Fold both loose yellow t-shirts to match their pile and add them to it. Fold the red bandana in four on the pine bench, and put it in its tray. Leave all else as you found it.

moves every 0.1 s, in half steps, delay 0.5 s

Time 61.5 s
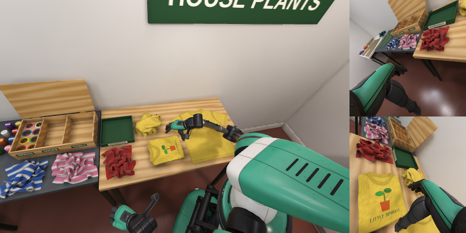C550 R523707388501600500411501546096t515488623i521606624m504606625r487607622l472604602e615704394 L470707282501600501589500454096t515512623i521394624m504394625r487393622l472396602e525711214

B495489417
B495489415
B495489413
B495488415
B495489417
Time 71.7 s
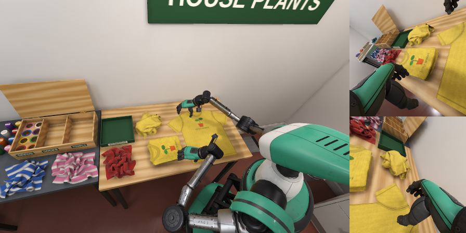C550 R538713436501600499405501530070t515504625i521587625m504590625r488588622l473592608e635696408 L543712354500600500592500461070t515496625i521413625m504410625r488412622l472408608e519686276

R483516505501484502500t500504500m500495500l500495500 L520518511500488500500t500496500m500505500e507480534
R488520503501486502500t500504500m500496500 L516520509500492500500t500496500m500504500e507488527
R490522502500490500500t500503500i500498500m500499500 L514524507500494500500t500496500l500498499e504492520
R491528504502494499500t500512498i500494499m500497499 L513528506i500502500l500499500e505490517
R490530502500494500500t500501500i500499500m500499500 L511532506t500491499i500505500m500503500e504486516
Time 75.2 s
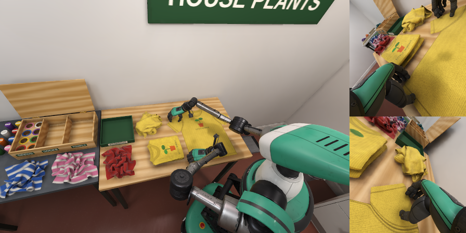C550 R524738440500600500400500498045t515517624i521577625m504577625r488577622l473579609e621693403 L558738364501600500598499482044t514482624i521423625m504423625r488423622l472420609e523670303

Rt499501501i500497500r500494500l500495500 Lt499501501i500503500r500506500l500506500
Rt499495503m500498501r500495500l500495500 Lt499508504i500500501m500502501r500506500l500506500
Rt499495503i500500501r500496500l500496500 Lt499508504i500499501r500505500l500505500
Rm500498501r500497500l500496500 Lt499506503m500501501r500504500l500504500
Rt500499501i500499501m500498500r500497500l500497500 Lt500502501i500500501
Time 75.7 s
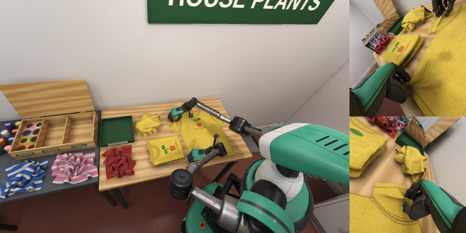C550 R524739440500600500400500498011t517541619i521565623m504569623r488570622l472572609e621693403 L558738365501600500598499482010t517458619i521436623m504431624r488429622l472427609e523670303

Rt500505499i500496500m500496500r500497500l500497500 Lt500495499i500504500m500503500r500502500l500502500
Rt501508497i500494499m500496499r500497500 Lt501492497i500506498m500504499r500502500
Rt501514494i500490497m500494498r500497500l500497500 Lt502482493i499512496m500507498l500502500
Rt502515493i500490497m500494498r500497500l500497500 Lt502482492i499512496m500507498r500502500l500502500
Rt502518491i499488495m500494498 Lt502482491i499512496m500507498
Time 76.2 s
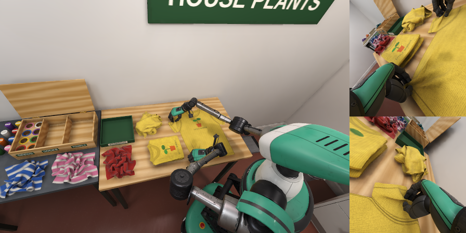C550 R524739440500600500400500498009t516539621i521562624m504565624r488563622l472565609e621693403 L558738364500600500598500482010t516461621i521438624m504435624r488438622l472436609e523670303

Rt502518491i499487495m500495499 Lt502481491i500513495m500506498r500502500l501502500
R500500500t502519491i499486495m500495499r500498500l500498500 Lt502480490i500515495m500506498r500503500l501503500
hold
Rt502520490i499485495m500494498r500498500l500498500 Lt502480490m501507498r500502500l500502500
Rt502521490i499484494r500498500l500498500 Lt502479490i499516494r500502500l500502500
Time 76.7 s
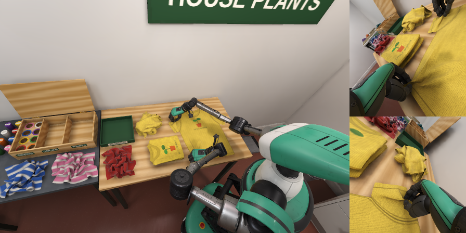C550 R524739440500600500400500498000t517544620i521558624m504559623r488559622l472561609e621693403 L558738364500600500598500482001t516456620i520441624m504440623r488440622l472439609e523670303

Rt502521489m501493498 Lt502478489m501507498
Rt502522489i499483494r500498500l500498500 Li499517494r500502500
Rm501493497 Lm500507497l500501500
Rm500493497r500498500 Lt502477489m500507497l500501500
Rt503523488i500482493m500492497l501498500 Lt502477488i499518493m500508497r500501500l500502500
Rt503524488 Lt503476488r500501500
Rr500499500 Li500519493r500502500
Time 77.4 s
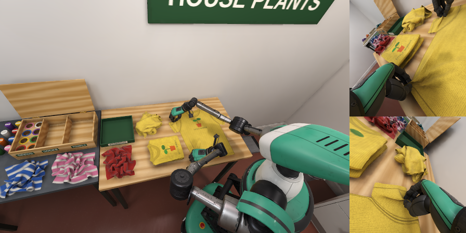C550 R525739440500600500400500498000t517545621i521559625m504556624r488555622l472557609e621693403 L558738364500600500598500482000t517456621i521441625m504443624r488445622l473443609e523670303

Rl500499500 Ll500501500
Rt501524487i496481492m500494497r500498500 Lt503475487m500508496
Rl500499500 Li497519492l500501500
hold
Lm501507497r500501500
hold
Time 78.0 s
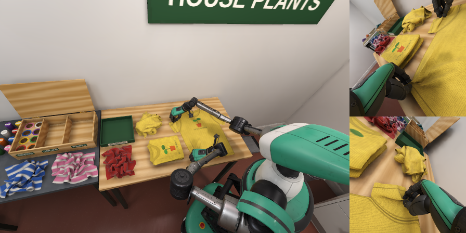C550 R525738440500600500400500498000t518546622i524558625m504553624r488552622l473554609e621693403 L558738364500600500598500482000t517456622i522441625m504444625r488447622l473445609e523670303

hold
hold
hold
hold
R503488501 L502492499
R503472503 L504480500
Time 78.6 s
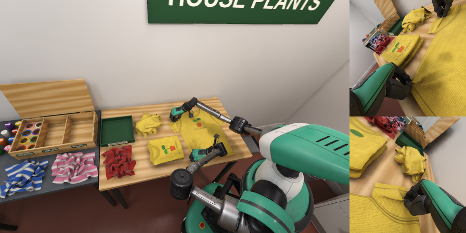C550 R525738440500600500400500498000t515546621i519559625m503553624r488551622l473553609e621693403 L558738365500600501598500482000t517456622i521441626m504446624r488449622l472446609e523670303

R506460504 L506468504t502475487e501480508
R508456503i501480492 L507464506i499520492e501466513
R510454503 L506462504e502454516
R510454504 L506464504m501507497l500501500e502450514
R511454506m501493497 L506462504e503450512
R512452504 L506460504t502475487e503460507
R514452503 L503458503i499521491e501472504
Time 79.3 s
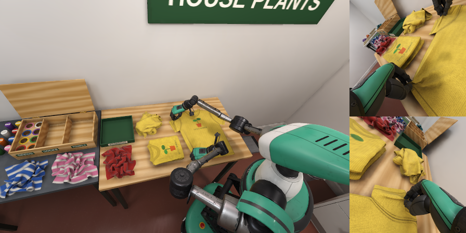C550 R525733441500600500400500498000t515546621i519559625m503553624r488551622l473553609e622693404 L559734365500600500598500482000t517455622i521441626m504446624r488449622l472446609e523668304

R515450505t502524487l500499500 L503458501m500508496e500478500
R516450507501502502500 L501458502501504502500r500501500e500466500
R517444506501504504500 L501454504501508504500t504474486e505448502
R522444506499506503500i496480492r500499500 L503454503501508504500e504446499
R525438507499506503500 L503448503501508502500e505448496
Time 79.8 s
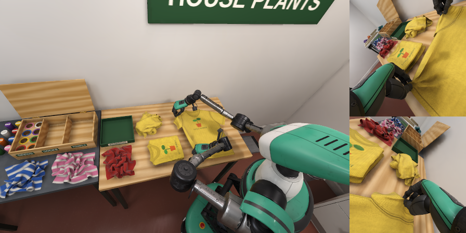C550 R528721442500600500400500498000t517547621i524558626m503553624r488551622l473553609e624690407 L560724366500600500598500482000t517455622i520441626m505446624r488449622l472447609e523657307

R525438509500506504500 L503448501501510502500e505442491
R527438508500506504500 L501446502500510504500e510434492
R528436510499506503500t503525487 L501444502500510504500e511434489
R530434511501508502500 L503444503501510504500e507450484
R532436509501508502500 L503444501501510504500e504462483
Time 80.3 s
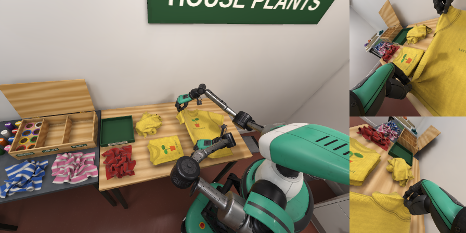C550 R533708443498600500400498501000t517547622i523558626m503553624r488550622l473552609e627688410 L561713367498600501598502478000t515455622i516441626m504446624r488450622l472447609e523647307

R532434509501506504500m501493496 L501444502501510502500
R529440508500506504500l500499500 L501446502501510502500
R528434510500506504500i496479491 L500444504501510504500
R526440507499506503500m502492496 L501446502501510504500
R526442507499506503500 L501448502501510504500
